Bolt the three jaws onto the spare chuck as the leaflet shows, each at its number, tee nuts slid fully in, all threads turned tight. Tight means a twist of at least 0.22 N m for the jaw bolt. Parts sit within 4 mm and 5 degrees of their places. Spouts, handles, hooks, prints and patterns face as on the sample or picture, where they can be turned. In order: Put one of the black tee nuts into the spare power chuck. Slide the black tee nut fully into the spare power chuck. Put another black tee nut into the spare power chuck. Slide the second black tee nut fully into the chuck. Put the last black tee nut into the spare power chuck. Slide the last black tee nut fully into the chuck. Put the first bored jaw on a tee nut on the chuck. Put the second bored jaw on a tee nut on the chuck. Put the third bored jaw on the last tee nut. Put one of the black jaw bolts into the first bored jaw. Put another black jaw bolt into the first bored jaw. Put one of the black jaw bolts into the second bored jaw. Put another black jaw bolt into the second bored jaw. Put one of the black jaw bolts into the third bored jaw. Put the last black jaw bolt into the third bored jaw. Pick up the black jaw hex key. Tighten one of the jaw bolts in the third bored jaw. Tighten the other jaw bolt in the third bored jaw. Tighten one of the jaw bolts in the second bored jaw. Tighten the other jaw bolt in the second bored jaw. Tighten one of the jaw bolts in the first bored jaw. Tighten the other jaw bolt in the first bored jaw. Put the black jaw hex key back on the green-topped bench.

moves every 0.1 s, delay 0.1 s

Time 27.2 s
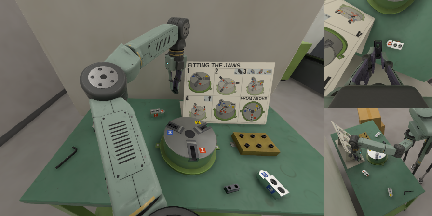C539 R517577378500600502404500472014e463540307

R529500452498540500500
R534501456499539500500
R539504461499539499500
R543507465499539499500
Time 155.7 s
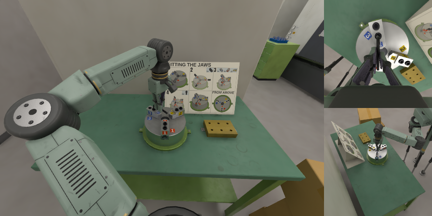C539 R498591357499600501576500566007e438551292

R494504496498521499500
R494504497498519500500
R495504497499514500500
R496504498499511500500
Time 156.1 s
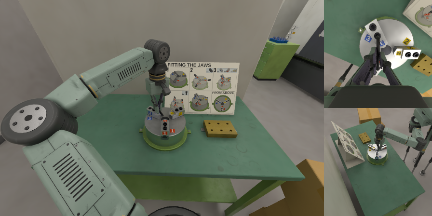C539 R495591356499600501591500542007e436553291

R497504499498506500500
R501504501498496500500
R504504502498487500500
R505504502499485500500
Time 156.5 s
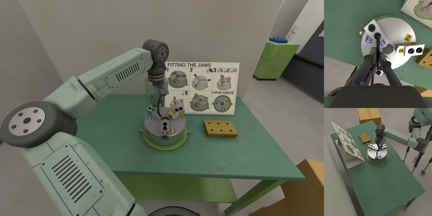C539 R495591356499600501591500540007e436553291

R504504502499487499500
hold
hold
R500504500499499500500
